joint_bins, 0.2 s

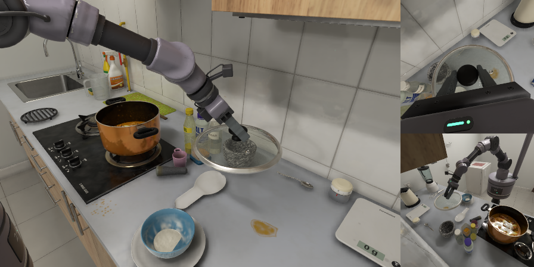R joints 21 46 71 -19 27 10, 715 -283 255, 57 -31 -76, -47 -88 0, 53. Torso joints 219. Camera 217 -634 588, 61 62 -50, 72 -70 0

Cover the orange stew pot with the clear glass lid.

115 110 146 110 132 152 100 128
